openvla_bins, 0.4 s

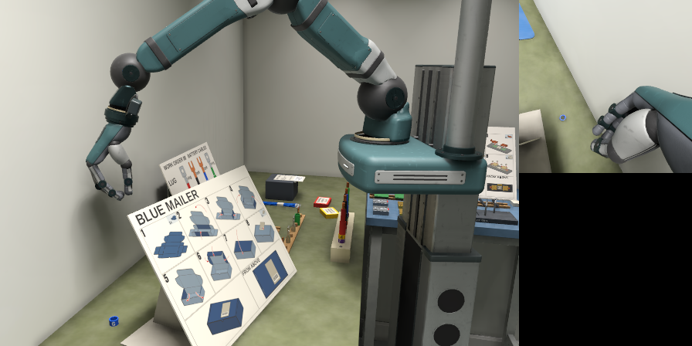R -277 36 890, 38 89 24, -92 40 -5, 3, tips 15 38 124, 24 56 125, 6 56 125. Base. Camera 1339, 0 -97 -25

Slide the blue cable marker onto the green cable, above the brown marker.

119 188 124 130 124 121 6 128 127 129 128 127 128 128 128 128 128 128 128
